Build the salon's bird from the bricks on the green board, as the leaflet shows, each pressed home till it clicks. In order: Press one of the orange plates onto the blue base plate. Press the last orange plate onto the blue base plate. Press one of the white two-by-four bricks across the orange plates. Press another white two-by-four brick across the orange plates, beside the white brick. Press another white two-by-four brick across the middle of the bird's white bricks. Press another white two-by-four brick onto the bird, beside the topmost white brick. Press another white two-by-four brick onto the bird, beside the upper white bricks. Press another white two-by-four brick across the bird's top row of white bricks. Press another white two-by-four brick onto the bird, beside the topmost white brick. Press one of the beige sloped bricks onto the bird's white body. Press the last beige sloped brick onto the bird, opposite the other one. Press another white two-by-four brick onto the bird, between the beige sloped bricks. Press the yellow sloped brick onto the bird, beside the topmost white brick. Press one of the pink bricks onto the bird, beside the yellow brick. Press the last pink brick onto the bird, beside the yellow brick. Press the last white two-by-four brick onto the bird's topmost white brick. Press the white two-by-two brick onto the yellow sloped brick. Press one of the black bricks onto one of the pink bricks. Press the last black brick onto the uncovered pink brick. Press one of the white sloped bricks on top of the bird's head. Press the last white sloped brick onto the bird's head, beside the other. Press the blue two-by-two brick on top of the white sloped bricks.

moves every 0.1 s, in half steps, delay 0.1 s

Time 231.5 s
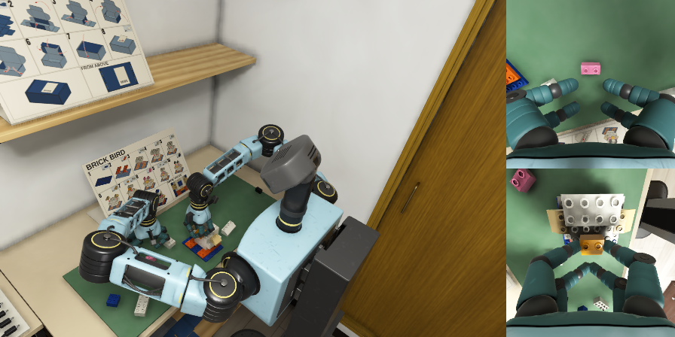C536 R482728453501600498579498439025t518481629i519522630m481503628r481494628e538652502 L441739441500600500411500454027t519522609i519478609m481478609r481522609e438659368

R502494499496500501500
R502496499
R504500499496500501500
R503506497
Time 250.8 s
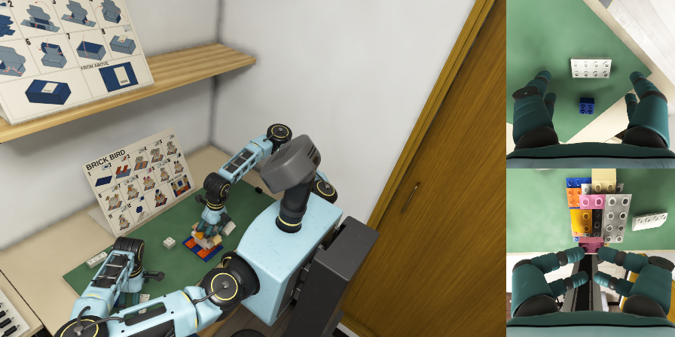C536 R495724451501600500561500579015t519486610i519516609m481512607r481489607e545653507 L443739393500600500501500400097t519556631i519443632m481442632r481558632e446664319

R502518499 Lt500489499i500510499m500510499r500490499
R501522504 Lt500495500i500510500m500510500r500490500
R503520508 Lt500495500i500504500m500504500r500496500
R503516508 Lt500497500i500504500m500504500r500496500
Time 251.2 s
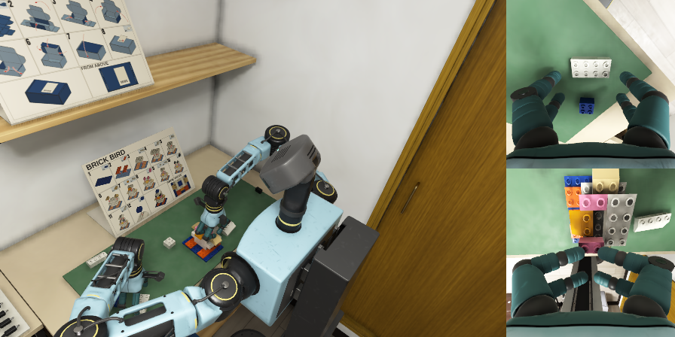C536 R495727451502600501561499579015t519486610i519516609m481512607r481489607e544655506 L443739393500600500501500400078t519548631i519453631m481453631r481547631e446664319

R504510505 Lt500496500i500503500m500503500r500497500
R503508501 Lt500495500i500507500m500507500r500493500
R502508499 Lt500498500i500502500m500502500r500498500
R502510499 Lt500501500i500499500
